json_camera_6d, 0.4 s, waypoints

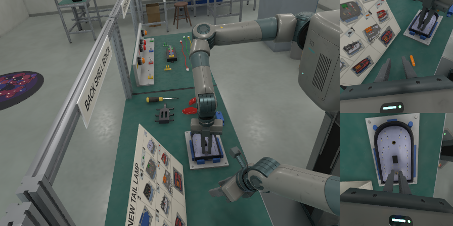R 165 168 1103, 9 80 60, 98 3 -20, 16. L 165 261 848, -31 40 86, 75 -45 48, 40. Base. Camera 1705, -10 -79 -60
{"right": {"position": [0.165, 0.168, 1.103], "rotation": [0.177, -0.604, 0.777, 0.980, 0.034, -0.197], "gripper": 0.016}, "left": {"position": [0.165, 0.261, 0.848], "rotation": [-0.582, -0.796, 0.165, 0.753, -0.452, 0.478], "gripper": 0.040}, "base": [0.000, 0.000, 0.000]}

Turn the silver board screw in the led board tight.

{"right": {"position": [0.166, 0.168, 1.103], "rotation": [0.841, -0.381, 0.385, 0.534, 0.469, -0.703], "gripper": 0.000}, "left": {"position": [0.165, 0.261, 0.848], "rotation": [-0.582, -0.796, 0.165, 0.753, -0.451, 0.479], "gripper": 0.040}, "base": [0.000, 0.000, 0.000]}
